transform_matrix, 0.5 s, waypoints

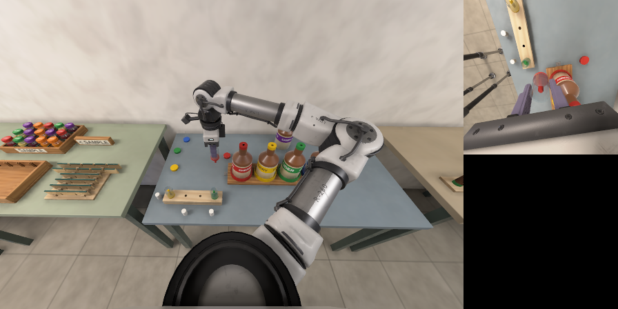R 663 69 1028, 0 1 -100, 100 5 0, 35. Base. Head 0 48. Camera 249 0 1462, 67 0 -74, 0 -100 0
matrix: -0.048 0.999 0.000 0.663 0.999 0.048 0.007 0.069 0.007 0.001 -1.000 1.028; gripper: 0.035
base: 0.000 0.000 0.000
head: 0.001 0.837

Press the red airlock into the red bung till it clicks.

matrix: -0.048 0.999 0.001 0.724 0.999 0.048 0.004 -0.017 0.004 0.001 -1.000 1.072; gripper: 0.026
head: 0.000 0.835
